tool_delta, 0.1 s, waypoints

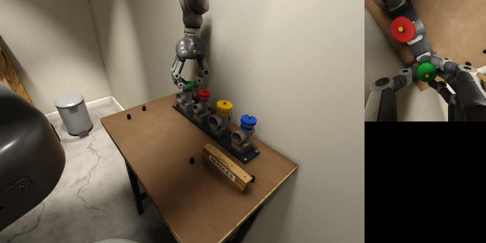R 36 325 682, -2 100 -4, -99 -2 -15, 42, tips 0 -30 175, 30 18 174, 0 35 178, -30 19 174. Camera 458, 2 61 79, 100 -3 0

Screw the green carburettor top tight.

R502503499497499576486t500527490i500495499m500474494r500496499
